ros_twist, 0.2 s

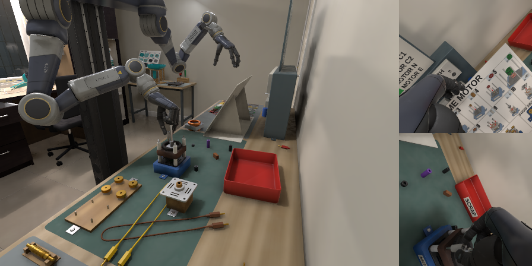R 380 -27 929, 20 -28 -94, 81 58 0, 0, tips 15 36 124, 16 57 126, 6 43 70, -10 40 62, -21 39 56. L 331 448 1133, 0 0 -100, -100 0 0, 96, tips 15 12 123, 21 -106 124, 4 -106 125, -13 -107 122, -28 -104 102. Base. Camera 855 -502 1202, -53 75 -39, 81 59 2

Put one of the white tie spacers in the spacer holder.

right_twist: {linear: {x: -0.001, y: 0.002, z: 0.152}, angular: {x: 0.00, y: 0.00, z: 0.00}}
right_gripper: {position: 0.000}
right_thumb: {thumb_x: 0.000, thumb_y: 0.000, thumb_z: 0.000}
right_index: {index_x: 0.000, index_y: 0.000, index_z: 0.000}
right_middle: {middle_x: -0.001, middle_y: 0.001, middle_z: -0.009}
right_ring: {ring_x: 0.000, ring_y: -0.001, ring_z: -0.009}
right_little: {little_x: -0.001, little_y: 0.003, little_z: -0.005}
left_twist: {linear: {x: 0.000, y: 0.000, z: 0.000}, angular: {x: 0.00, y: 0.00, z: 0.00}}
left_gripper: {position: 0.096}
left_thumb: {thumb_x: 0.000, thumb_y: 0.000, thumb_z: 0.000}
left_index: {index_x: 0.000, index_y: 0.000, index_z: 0.000}
left_middle: {middle_x: 0.000, middle_y: 0.000, middle_z: 0.000}
left_ring: {ring_x: 0.000, ring_y: 0.000, ring_z: 0.000}
left_little: {little_x: 0.000, little_y: 0.000, little_z: 0.000}
cmd_vel: {linear: {x: 0.000, y: 0.000}, angular: {z: 0.00}}
